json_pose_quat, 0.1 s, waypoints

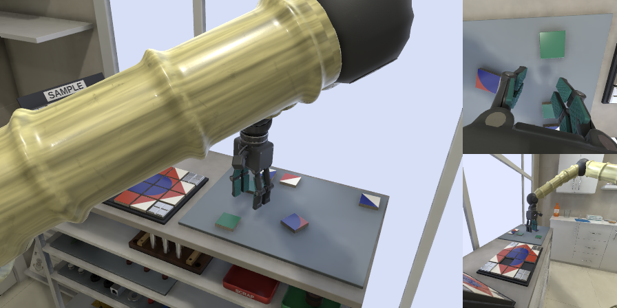R 703 -526 64, 0 1 -100, 61 80 1, 58. Camera -93 -598 630, 86 13 -50, 15 -99 1
{"arm": {"position": [0.703, -0.526, 0.064], "rotation": [0.000, -0.320, -0.947, -0.006], "gripper": 0.058}}

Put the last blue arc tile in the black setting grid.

{"arm": {"position": [0.680, -0.601, 0.063], "rotation": [-0.002, -0.352, -0.936, -0.002]}}
